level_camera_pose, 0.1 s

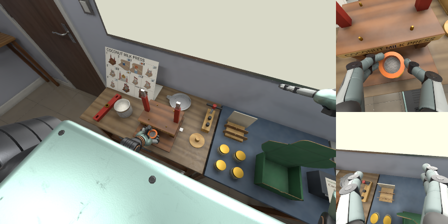R 496 357 309, 20 58 79, 97 0 -24, 126, tips 0 -75 146, 12 74 147, -12 74 147. L -91 717 292, 30 76 58, 80 13 -58, 46, tips 0 34 145, 12 -25 146, -12 -34 147. Base. Camera 798, 0 85 52, 100 0 0
R624589327520558579597500476126t500500500i500500500m500500500 L477679323530576558580513442046t500500500i500500500m500500500 B500500500

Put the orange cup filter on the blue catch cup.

L477680323530576558580513442031t500485497i500509498m500516497
